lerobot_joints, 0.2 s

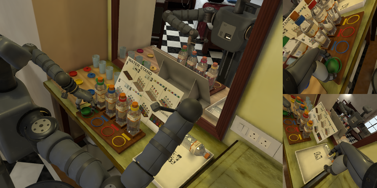R joints 97 86 -64 87 109 -92 -28, 442 -502 311, 0 0 -100, 82 57 0, 24, tips 15 20 124, 15 74 126, 6 44 74, -10 40 66, -22 39 60. L joints 79 44 -95 133 44 -65 59, 408 57 49, 0 1 -100, -78 62 1, 50, tips 15 -14 124, 24 -79 125, 6 -79 125, -10 -42 56, -22 -41 51. Torso joints 641. Base. Camera -126 -820 966, 59 53 -62, 71 -70 7
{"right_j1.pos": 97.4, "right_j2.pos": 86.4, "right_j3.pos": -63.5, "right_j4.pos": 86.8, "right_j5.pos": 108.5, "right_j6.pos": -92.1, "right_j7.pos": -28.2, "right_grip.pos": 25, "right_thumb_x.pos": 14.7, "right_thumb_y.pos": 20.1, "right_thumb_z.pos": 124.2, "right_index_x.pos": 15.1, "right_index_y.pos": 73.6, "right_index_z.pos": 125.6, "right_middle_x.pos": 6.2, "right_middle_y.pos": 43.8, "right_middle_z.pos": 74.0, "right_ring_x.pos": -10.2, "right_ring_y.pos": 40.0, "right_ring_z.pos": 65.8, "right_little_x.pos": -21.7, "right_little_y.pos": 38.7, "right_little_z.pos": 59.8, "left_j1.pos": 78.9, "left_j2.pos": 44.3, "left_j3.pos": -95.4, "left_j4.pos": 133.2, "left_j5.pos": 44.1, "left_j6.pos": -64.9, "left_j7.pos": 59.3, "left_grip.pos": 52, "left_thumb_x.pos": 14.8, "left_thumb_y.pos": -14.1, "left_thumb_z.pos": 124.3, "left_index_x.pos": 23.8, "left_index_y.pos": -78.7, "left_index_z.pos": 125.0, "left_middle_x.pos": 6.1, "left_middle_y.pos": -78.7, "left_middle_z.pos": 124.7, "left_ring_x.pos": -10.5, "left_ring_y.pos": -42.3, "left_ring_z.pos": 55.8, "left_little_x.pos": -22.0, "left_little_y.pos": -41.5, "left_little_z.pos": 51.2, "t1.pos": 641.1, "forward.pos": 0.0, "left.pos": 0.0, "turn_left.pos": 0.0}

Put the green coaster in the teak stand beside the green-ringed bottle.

{"right_j1.pos": 97.3, "right_j2.pos": 86.4, "right_j3.pos": -63.5, "right_j4.pos": 86.8, "right_j5.pos": 108.6, "right_j6.pos": -92.1, "right_j7.pos": -28.2, "right_grip.pos": 25, "right_thumb_x.pos": 14.7, "right_thumb_y.pos": 20.2, "right_thumb_z.pos": 124.2, "right_index_x.pos": 14.9, "right_index_y.pos": 73.4, "right_index_z.pos": 124.8, "right_middle_x.pos": 6.2, "right_middle_y.pos": 43.8, "right_middle_z.pos": 73.6, "right_ring_x.pos": -10.3, "right_ring_y.pos": 40.0, "right_ring_z.pos": 65.8, "right_little_x.pos": -21.4, "right_little_y.pos": 38.6, "right_little_z.pos": 59.9, "left_j1.pos": 78.4, "left_j2.pos": 43.2, "left_j3.pos": -95.3, "left_j4.pos": 132.4, "left_j5.pos": 43.5, "left_j6.pos": -64.9, "left_j7.pos": 59.7, "left_grip.pos": 36, "left_thumb_x.pos": 15.2, "left_thumb_y.pos": -27.2, "left_thumb_z.pos": 122.2, "left_index_x.pos": 22.9, "left_index_y.pos": -70.5, "left_index_z.pos": 124.0, "left_middle_x.pos": 6.1, "left_middle_y.pos": -73.7, "left_middle_z.pos": 123.7, "left_ring_x.pos": -10.2, "left_ring_y.pos": -42.3, "left_ring_z.pos": 55.8, "left_little_x.pos": -21.6, "left_little_y.pos": -41.4, "left_little_z.pos": 51.1, "t1.pos": 641.3, "forward.pos": -0.1, "left.pos": 0.0, "turn_left.pos": 0.0}
